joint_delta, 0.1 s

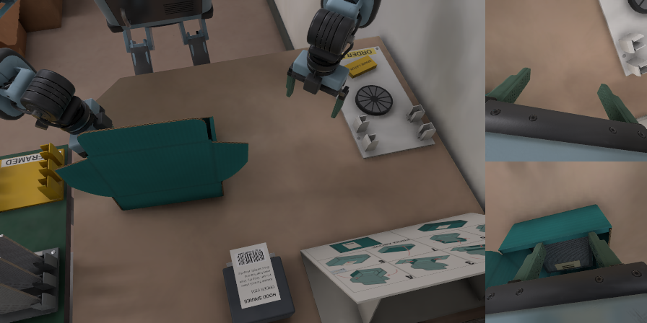R joints 114 43 -83 102 93 -79 -28, 526 -154 95, 2 27 -96, -100 7 0, 70. L joints 142 55 -115 102 100 -81 -2, 513 324 121, 0 0 -100, 71 70 0, 110. Torso joints 358. Base. Camera 1015 36 799, -48 11 -87, 23 97 0

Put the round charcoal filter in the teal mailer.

R495500495502490507501501 L502569495501480488409500 B500500500
